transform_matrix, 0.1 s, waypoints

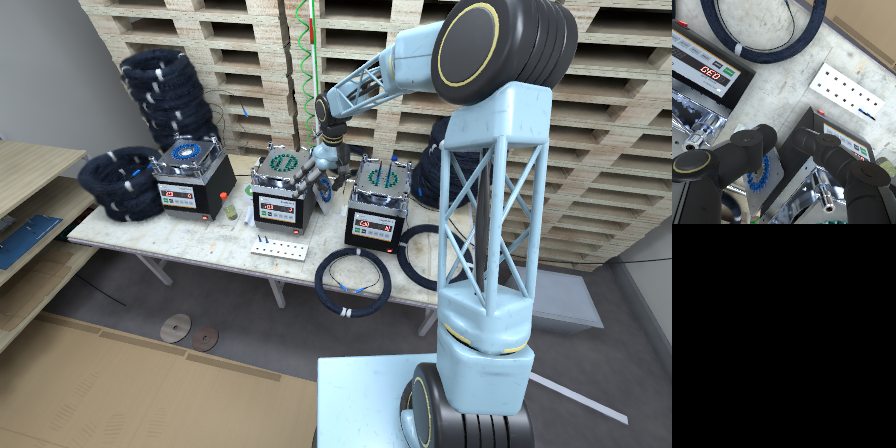R 721 196 362, -1 6 -100, -25 97 6, 12, tips 0 -19 176, 30 125 157, 0 17 178, -30 125 157. Base. Head -2 50. Camera 17 201 989, 65 -2 -76, -4 -100 0
matrix: -0.968 -0.252 -0.010 0.721 -0.252 0.966 0.059 0.196 -0.006 0.060 -0.998 0.362; gripper: 0.012; thumb: 0.000 -0.019 0.176; index: 0.030 0.125 0.157; middle: 0.000 0.017 0.178; ring: -0.030 0.125 0.157
base: 0.000 0.000 0.000
head: -0.036 0.865

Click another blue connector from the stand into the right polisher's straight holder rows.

matrix: -0.973 -0.230 -0.012 0.713 -0.230 0.968 0.097 0.266 -0.010 0.097 -0.995 0.318; index: 0.030 0.124 0.157; middle: 0.000 0.016 0.178
base: 0.000 0.000 0.001
head: -0.033 0.862
